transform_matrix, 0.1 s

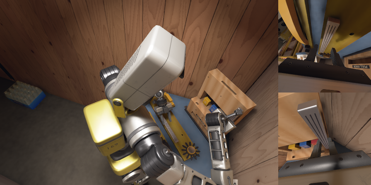R 528 -188 262, 77 -4 -64, -5 -100 0, 22. L 319 41 45, -3 -65 -76, 100 -5 0, 44. Base. Camera -68 -329 1018, 27 55 -79, 89 -45 -1
right matrix: 0.637 -0.050 0.769 0.528 -0.034 -0.999 -0.037 -0.188 0.770 -0.002 -0.638 0.262; gripper: 0.022
left matrix: 0.037 0.999 -0.031 0.319 0.762 -0.049 -0.646 0.041 -0.646 0.000 -0.763 0.045; gripper: 0.044
base: 0.000 0.000 0.000

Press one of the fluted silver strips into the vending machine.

right matrix: 0.636 -0.050 0.770 0.535 -0.034 -0.999 -0.037 -0.188 0.771 -0.003 -0.637 0.263; gripper: 0.000
left matrix: 0.037 0.999 -0.031 0.319 0.762 -0.049 -0.646 0.041 -0.647 0.000 -0.763 0.045
